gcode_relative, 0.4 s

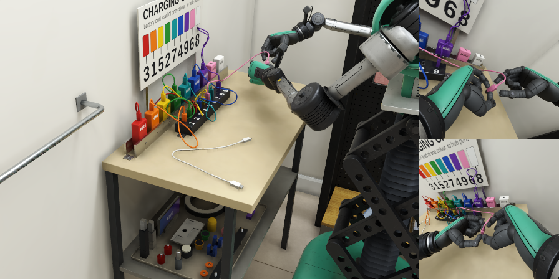R 481 -222 125, 6 77 -63, 100 -7 2, 9, tips 15 29 124, 15 64 125, 6 43 74, -10 40 65, -21 39 59. L 485 -206 97, -2 -95 -31, -100 3 -3, 3, tips 18 -33 107, 18 -57 108, 6 -45 63, -10 -43 56, -22 -41 51. Base. Camera 28 1398 744, 33 -80 -50, -92 -40 4

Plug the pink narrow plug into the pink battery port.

T1 G91 G1 X0.9 Y9.7 Z-5.0 A0.0 B0.0 C0.0 S11.4
T2 G91 G1 X0.0 Y0.0 Z0.0 A0.0 B0.0 C0.0 S0.0
